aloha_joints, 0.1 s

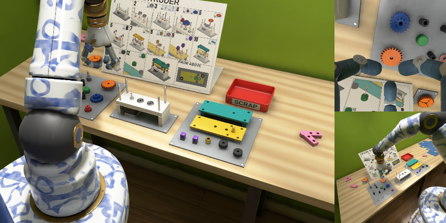R joints -9 36 11 91 -8 54 -44, 545 149 100, 1 0 -100, 39 92 0, 26, tips 0 -21 132, 18 10 132, -18 11 133. Torso joints 503. Base. Camera -343 -363 694, 75 25 -62, 31 -95 -1
[-0.165, 0.620, 0.189, 1.590, -0.137, 0.939, -0.770, 0.18, 0.000, -0.021, 0.132, 0.018, 0.010, 0.132, -0.018, 0.011, 0.133, 0.503, 0.000, 0.000, 0.000]

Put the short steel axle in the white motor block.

[-0.245, 0.737, 0.185, 1.438, -0.146, 0.971, -0.694, 0.18, 0.000, -0.021, 0.132, 0.018, 0.010, 0.132, -0.018, 0.010, 0.133, 0.503, 0.000, 0.000, 0.000]
